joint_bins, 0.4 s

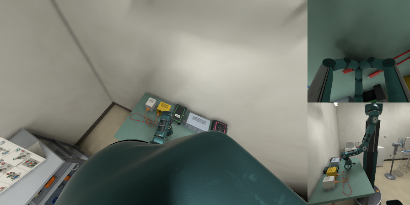R joints 58 13 68 -16 -113 -25, 226 -282 12, 4 -7 -100, 83 -56 7, 4, tips 0 -10 136, 9 5 135, -9 5 136. Torso joints 834. Base. Head -38 57. Camera 85 -43 896, 43 -33 -84, -61 -79 0

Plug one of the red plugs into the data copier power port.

128 118 147 127 129 127 0 128 128 128 128 128 128 128 128 128 128 128 128 128 128 128
